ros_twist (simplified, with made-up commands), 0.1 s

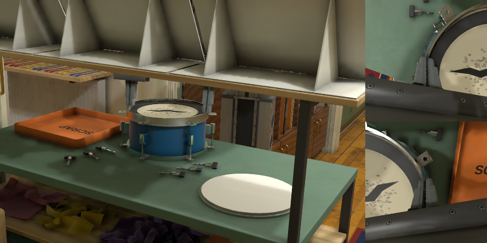R 444 -294 964, 14 0 -99, -1 -100 0, 3. L 440 -31 965, 24 0 -97, -1 -100 0, 3. Base. Camera 2015 390 1386, -92 -29 -27, -31 95 3

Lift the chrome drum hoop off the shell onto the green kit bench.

right_twist: {linear: {x: 0.004, y: -0.003, z: 0.065}, angular: {x: 0.00, y: 0.00, z: 0.00}}
right_gripper: {position: 0.000}
left_twist: {linear: {x: 0.003, y: 0.000, z: 0.061}, angular: {x: 0.00, y: 0.00, z: 0.00}}
left_gripper: {position: 0.000}
cmd_vel: {linear: {x: 0.000, y: 0.000}, angular: {z: 0.00}}
